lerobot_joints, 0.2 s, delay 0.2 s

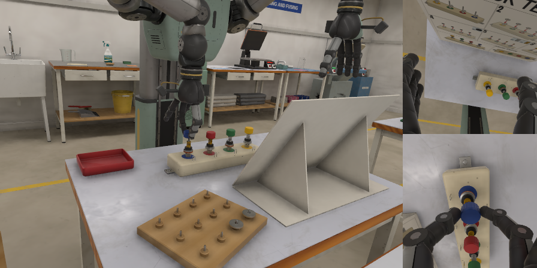R joints 108 49 -122 133 -68 -4 -1, 381 -228 118, 0 1 -100, -99 17 0, 24, tips 0 -21 146, 23 104 128, 0 21 147, -23 104 128. L joints 124 8 -127 73 -71 41 -119, 620 94 313, 0 0 -100, 0 -100 0, 126, tips 0 76 145, 23 -74 147, 0 -74 147, -23 -74 147. Torso joints 782. Base. Camera 983 -713 357, -71 63 -30, 65 76 7
{"right_j1.pos": 107.5, "right_j2.pos": 49.3, "right_j3.pos": -122.2, "right_j4.pos": 132.8, "right_j5.pos": -68.2, "right_j6.pos": -4.3, "right_j7.pos": -0.7, "right_grip.pos": 19, "right_thumb_x.pos": 0.0, "right_thumb_y.pos": -21.1, "right_thumb_z.pos": 145.8, "right_index_x.pos": 23.0, "right_index_y.pos": 103.5, "right_index_z.pos": 128.3, "right_middle_x.pos": 0.0, "right_middle_y.pos": 20.7, "right_middle_z.pos": 147.4, "right_ring_x.pos": -23.0, "right_ring_y.pos": 103.5, "right_ring_z.pos": 128.3, "left_j1.pos": 124.0, "left_j2.pos": 8.1, "left_j3.pos": -126.6, "left_j4.pos": 73.0, "left_j5.pos": -70.7, "left_j6.pos": 40.9, "left_j7.pos": -119.1, "left_grip.pos": 100, "left_thumb_x.pos": 0.0, "left_thumb_y.pos": 75.7, "left_thumb_z.pos": 144.9, "left_index_x.pos": 23.0, "left_index_y.pos": -74.1, "left_index_z.pos": 146.5, "left_middle_x.pos": 0.0, "left_middle_y.pos": -74.1, "left_middle_z.pos": 146.5, "left_ring_x.pos": -23.0, "left_ring_y.pos": -74.1, "left_ring_z.pos": 146.5, "t1.pos": 781.9, "forward.pos": 0.0, "left.pos": 0.0, "turn_left.pos": 0.0}

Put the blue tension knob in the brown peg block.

{"right_j1.pos": 108.7, "right_j2.pos": 49.4, "right_j3.pos": -121.7, "right_j4.pos": 133.3, "right_j5.pos": -69.0, "right_j6.pos": -3.1, "right_j7.pos": -3.2, "right_grip.pos": 6, "right_thumb_x.pos": 0.0, "right_thumb_y.pos": -14.6, "right_thumb_z.pos": 144.0, "right_index_x.pos": 23.0, "right_index_y.pos": 103.8, "right_index_z.pos": 128.5, "right_middle_x.pos": 0.0, "right_middle_y.pos": 5.3, "right_middle_z.pos": 142.1, "right_ring_x.pos": -23.0, "right_ring_y.pos": 103.8, "right_ring_z.pos": 128.5, "left_j1.pos": 124.0, "left_j2.pos": 8.1, "left_j3.pos": -126.5, "left_j4.pos": 73.1, "left_j5.pos": -70.7, "left_j6.pos": 40.8, "left_j7.pos": -119.1, "left_grip.pos": 100, "left_thumb_x.pos": 0.0, "left_thumb_y.pos": 75.8, "left_thumb_z.pos": 144.9, "left_index_x.pos": 23.0, "left_index_y.pos": -74.1, "left_index_z.pos": 146.5, "left_middle_x.pos": 0.0, "left_middle_y.pos": -74.1, "left_middle_z.pos": 146.5, "left_ring_x.pos": -23.0, "left_ring_y.pos": -74.1, "left_ring_z.pos": 146.5, "t1.pos": 782.0, "forward.pos": 0.1, "left.pos": 0.0, "turn_left.pos": 0.0}
